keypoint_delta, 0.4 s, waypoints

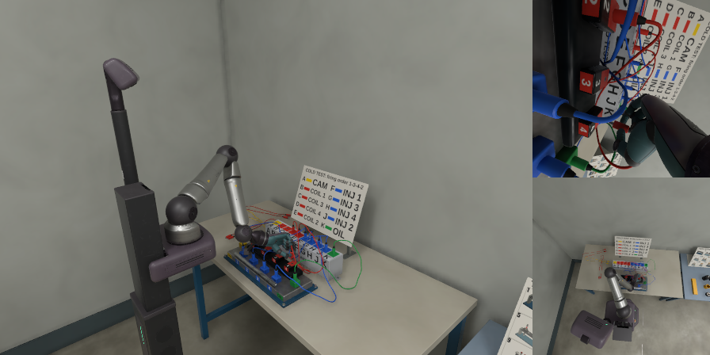R 85 770 1215, 73 48 -48, 55 0 84, 2, tips 17 35 105, 18 58 108, 6 45 62, -10 43 56, -22 41 51. Base. Camera 903, -1 32 95, 100 4 0

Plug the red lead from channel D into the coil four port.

R500507500503499504498499496t501507497i502491495m500500500r500499500l500500500
